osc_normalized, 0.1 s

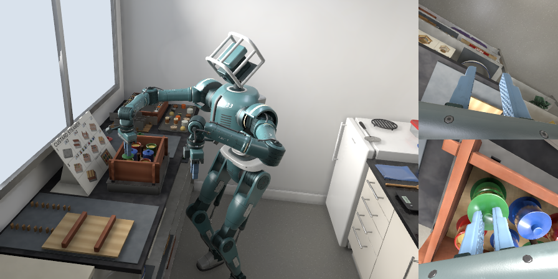R 546 -156 979, 0 -1 -100, 6 -100 1, 14. L 448 302 1087, 0 0 -100, 37 93 0, 34. Base. Camera 1108 1329 1838, -52 -73 -44, -83 55 6

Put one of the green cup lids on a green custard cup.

[-0.001, 0.001, -0.030, 0.000, 0.000, 0.000, 1.00, 0.000, 0.000, 0.000, 0.000, 0.000, 0.000, 0.37, 0.000, 0.000, 0.000]
